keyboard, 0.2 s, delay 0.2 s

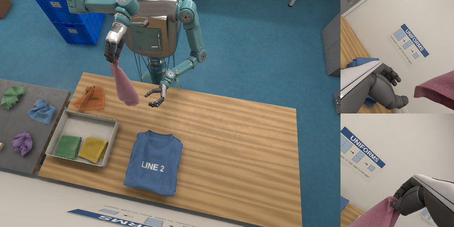R -234 622 488, -22 85 -48, -35 -53 -77, 1, tips 15 43 122, 19 59 125, 5 59 125. L -134 966 470, -87 -14 -47, -47 -3 88, 40, tips 15 -20 124, 21 -74 126, 4 -74 125. Base. Camera 1982, -1 93 37, 100 1 0

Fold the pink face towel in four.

R> r1 w1 x1 L> a6 r1 s8 k2 e4 j6
